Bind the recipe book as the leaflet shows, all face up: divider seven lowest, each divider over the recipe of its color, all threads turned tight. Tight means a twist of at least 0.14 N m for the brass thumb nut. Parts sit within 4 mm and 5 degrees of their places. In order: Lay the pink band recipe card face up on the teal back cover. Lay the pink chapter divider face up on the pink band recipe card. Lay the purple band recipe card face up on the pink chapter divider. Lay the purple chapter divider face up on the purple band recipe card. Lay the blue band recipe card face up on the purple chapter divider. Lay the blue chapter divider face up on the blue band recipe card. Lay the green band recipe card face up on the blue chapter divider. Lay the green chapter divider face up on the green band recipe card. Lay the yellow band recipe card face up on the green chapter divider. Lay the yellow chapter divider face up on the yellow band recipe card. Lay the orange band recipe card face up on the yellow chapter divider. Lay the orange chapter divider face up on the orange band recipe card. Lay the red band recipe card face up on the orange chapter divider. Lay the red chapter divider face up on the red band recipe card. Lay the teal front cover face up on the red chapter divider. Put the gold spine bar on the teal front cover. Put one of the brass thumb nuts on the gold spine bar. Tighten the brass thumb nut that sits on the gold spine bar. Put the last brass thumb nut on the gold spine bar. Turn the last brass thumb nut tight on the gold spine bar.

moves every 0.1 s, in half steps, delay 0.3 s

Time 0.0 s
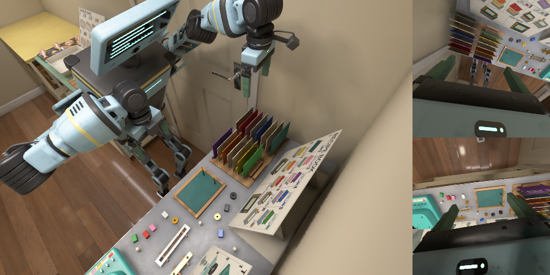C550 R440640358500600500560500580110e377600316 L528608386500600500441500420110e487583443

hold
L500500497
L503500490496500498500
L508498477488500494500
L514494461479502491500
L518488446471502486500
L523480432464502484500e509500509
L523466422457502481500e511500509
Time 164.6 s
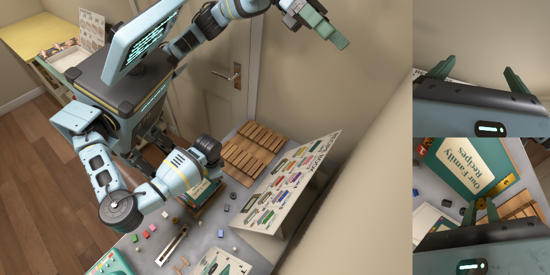C550 R486692350501600500470500595022e426637300 L559560351544534417436447444110e496582448

R500500500498610501500
R500500500500610500500
R500500500500610500500
R500500500501610502500e500502500
R500500500501610502500
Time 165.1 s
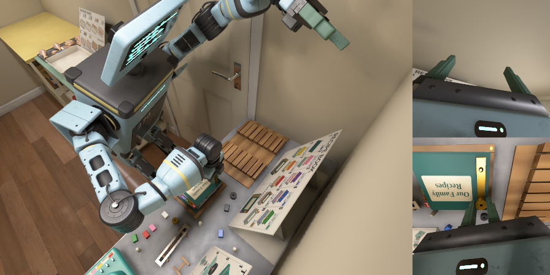C550 R486692350501600499561500580022e427637301 L559560351544534417436447444110e496582448

R500500500498610501500
R500500500498610501500
R500500500500610500500
R500500500500610500500e500500500
R501500502501610502500
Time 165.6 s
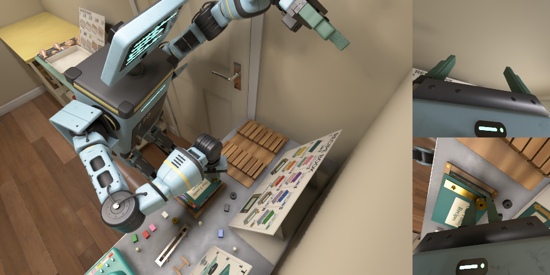C550 R486692350500600499599500489022e427639301 L559560351544534417436447444110e496582448

R501500502501610502500
R501500502500610500500
R501500502500610500500
R501500502500610500500
R503500500500610500500e500502500
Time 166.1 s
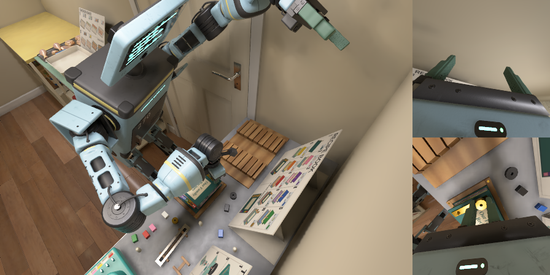C550 R486692350499600500541500409022e427640301 L559560351544534417436447444110e496582448

R503500500500610500500
R502500499500612500500
R502500499500610500500
R502500499501610502500
R502500499501610502500e500502500
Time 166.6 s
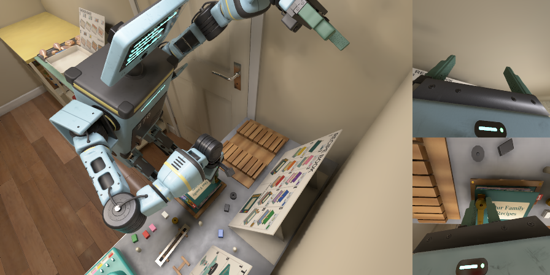C550 R486693350500600501443500418022e427642301 L559560351544534417436447444110e496582448

R502500499500610500500
R502500499500606500500
R502500499500578500500
R502500499500546500514
R502500499500522500500
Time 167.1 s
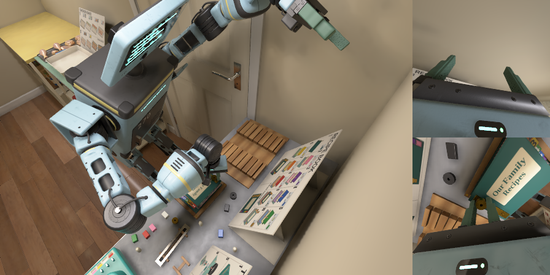C550 R486693350501600501400501507022e426644301 L559560351544534417436447444110e495582448

hold
hold
R500500500500492500500
R500500500500454500500
R500500500500412500500
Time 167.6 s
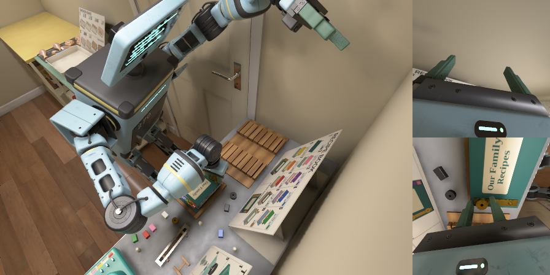C550 R486693350501600501412500547036e426645301 L559560351544534417436447444110e495582448

R500500500500392500500e502486499
R500500500500390500500
R498500501500390500500
R498500501500390500500
R500498500500390500500
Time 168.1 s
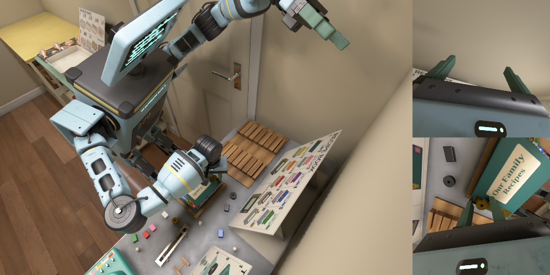C550 R486693350500600501400500494036e426643301 L559560351544534417436447444110e495582448

R500500500502390499500
R500500500502390499500e499492498
R500500500500390500500
R500500500499390498500
R498500501502390499500
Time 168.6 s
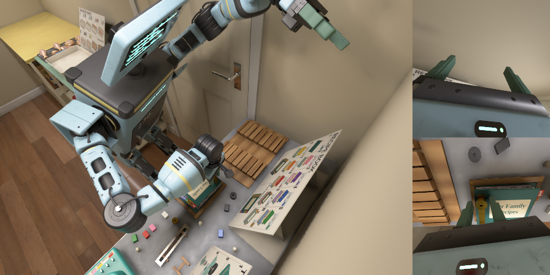C550 R486692350499600501454500411036e427642301 L559560351544534417436447444110e496582448

R500500500502390499500e498490497
R500500500500390500500
R500500500500390500500
R500500500500390500500
R500500500500390500500
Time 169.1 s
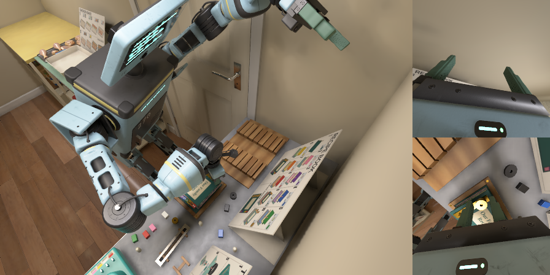C550 R486693350499600500553501415036e427640301 L559560351544534417436447444110e496582448

R500500500502390499500
R500500500502390499500e498490497
R499500498500390500500
R499500498500390500500
R502500499500390500500
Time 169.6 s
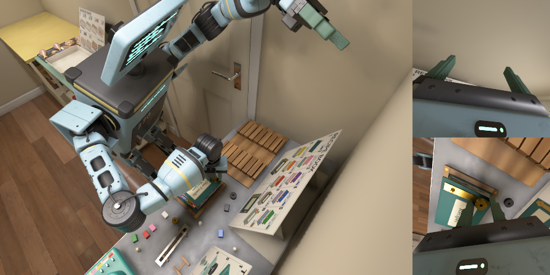C550 R486693350500600499600500502036e427639301 L559560351544534417436447444110e496582448

R502500499500390500500
R500500500500390500500e500492500
R500500500502390499500
R500500500502396499500
R500500500500424500500
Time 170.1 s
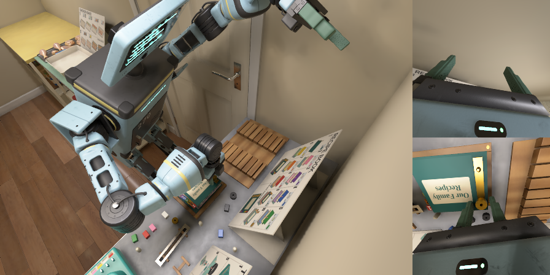C550 R486693350500600499549500587036e427638301 L559560351544534417436447444110e495582448

R500500500500454500464
R500500500500478500500
hold
hold
hold
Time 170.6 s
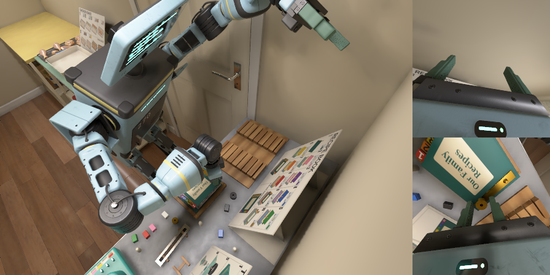C550 R486693350501600501473500596033e426637300 L559560351544534417436447444110e496582448

hold
R502500499500546500500
R502500499498592501500e504498502
R502500499498608501500
R499500498500610500500
R499500498500612500500
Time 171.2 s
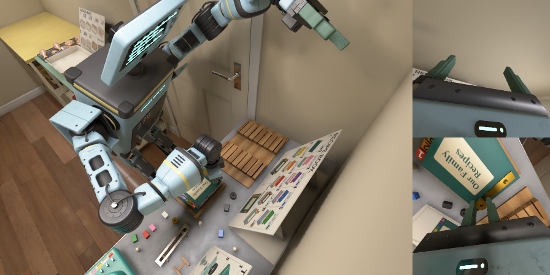C550 R486693350501600501483499599022e426637300 L559560351544534417436447444110e496582448

R500500500498610501500
R500500500498610501500e504498502
R500500500498610501500
R500500500498610501500
R500500500500610500500
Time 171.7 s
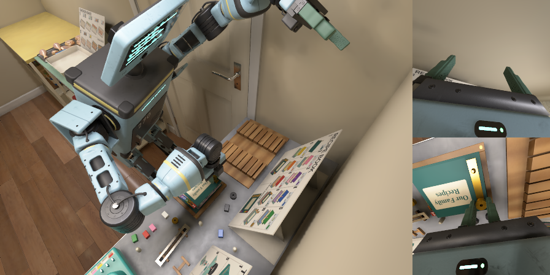C550 R486693350500600500576500566022e427638301 L559560351544534417436447444110e496582448

R500500500500610500500
R500500500500610503500
R500500500501610502500e501500502
R500500500500610500500
R500500500500610500500
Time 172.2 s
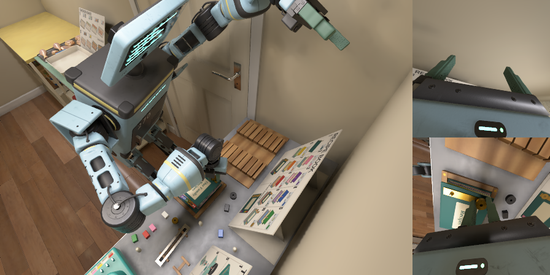C550 R486693350500600499595500469022e427639301 L559560351544534417436447444110e496582448

R501500502500612500500
R501500502500610500500
R501500502500610500500
R500500500501610502500e500500500
R502500499501610502500
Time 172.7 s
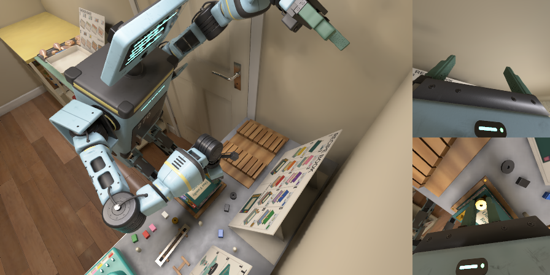C550 R486693350499600500521500402022e427641301 L559560351544534417436447444110e496582448

R502500499500610500500
R502500499500610500500
R502500499500610500500
R502500499498610501500
R502500499501610502500e501502502
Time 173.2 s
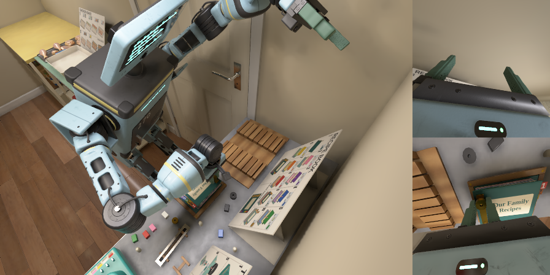C550 R486693350500600501427501431022e426642301 L559560351544534417436447444110e496582448

R502500499500606500500
R502500499500580500500
R502500499500546500514
R502500499500522500500
hold
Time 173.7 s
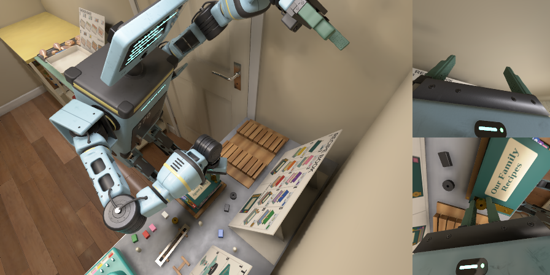C550 R486693350501600501403500526022e426644301 L559560351544534417436447444110e496582448

hold
R500500500500492500500
R500500500500454500500
R500500500500412500500
R500500500500392500500
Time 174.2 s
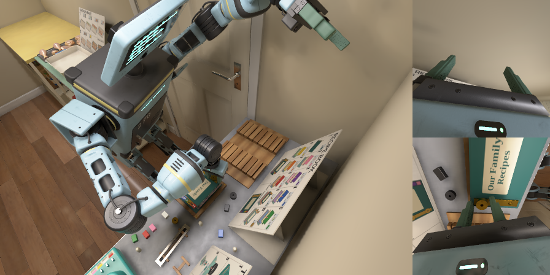C550 R486693350501600501412500547036e426645301 L559560351544534417436447444110e496582448

R501500502500390500500
R500500503500390500500e506486501
R498500501500390500500
R500500500502390499500
R500500500502390499500
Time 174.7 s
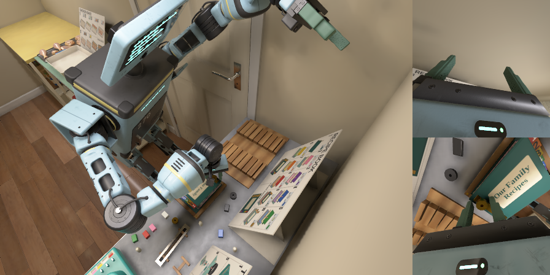C550 R486693350500600501403500474036e426644301 L559560351544534417436447444110e496582448

R499500498499390498500
R498500501499390498500
R498500501500390500500e502488499
R500500500500390500500
R502498499500390500500
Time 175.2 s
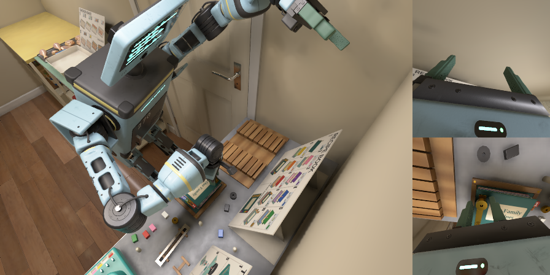C550 R486693350499600501473500404036e427642301 L559560351544534417436447444110e496582448

R500500500502390499500
R500500500502390499500
R499500498500390500500
R500500500500390500500e499492498
R500500500500390500500
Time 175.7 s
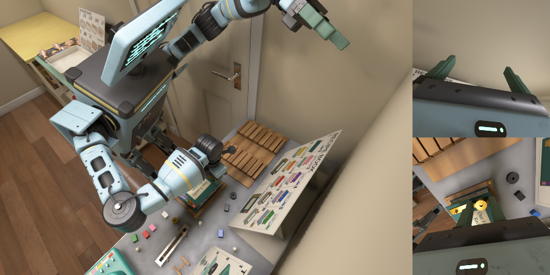C550 R486693350499600500569500427036e427640301 L559560351544534417436447444110e496582448

R500500500500390500500
R500500500500390500500
R500500500500390500500e499490498
R499500498500390500500
R500500500500390500500
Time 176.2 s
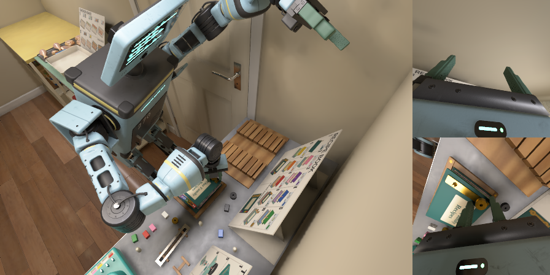C550 R486693350500600499598500522036e427638301 L559560351544534417436447444110e496582448

R500500500500390500500
R502500499500390500500
R502500499500396500500
R500500500500422500500
R500500500500452500464
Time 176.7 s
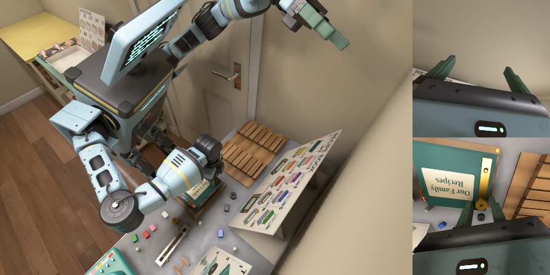C550 R486693350501600499531500595036e427637301 L559560351544534417436447444110e496582448

R500500500500478500500e499492498
hold
hold
hold
hold
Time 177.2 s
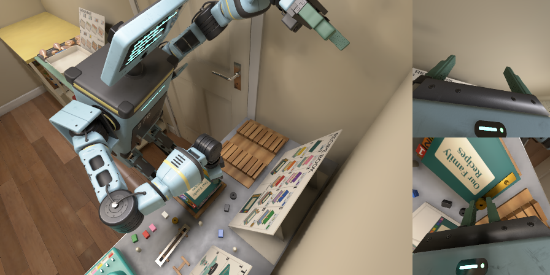C550 R486693350501600500470500595023e427636301 L559560351544534417436447444110e496582448

R499500498500548500500
R499500498500594500500
R499500498500612500500
R500500500500612500500
R500500500500614500500e504498502
R500500500500614500500
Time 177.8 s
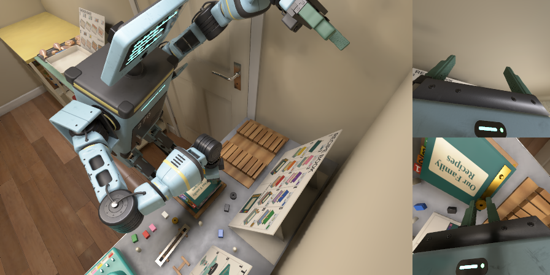C550 R486693350501600500504500600022e426637300 L559560351544534417436447444110e496582448

R500500500500614500500
R500500500501612502500
R500500500501612502500
R500500500498614501500
R500500500498614501500e500500500
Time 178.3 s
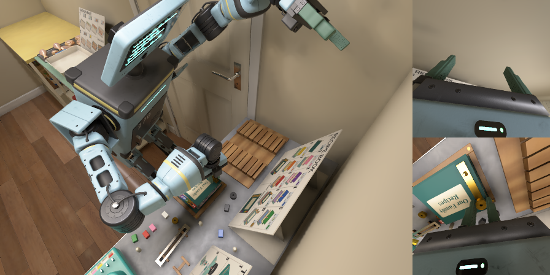C550 R486693350501600499589500545022e427638301 L559560351544534417436447444110e496582448

R501500502500614500500
R501500502500614500500
R501500502501612502500
R501500502501612502500
R501500502500614500500e500502500
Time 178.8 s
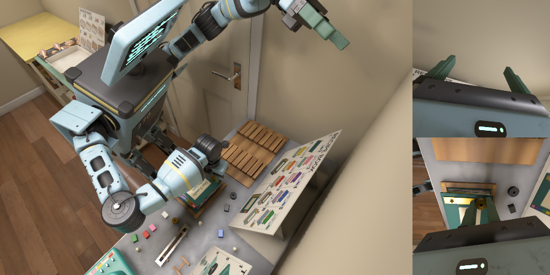C550 R486693350500600499583500444022e427639301 L559560351544534417436447444110e496582448

R503500500500614500500
R503500500500612500500
R503500500500612500500
R503500500500614500500
R503500500500614500500e501502502
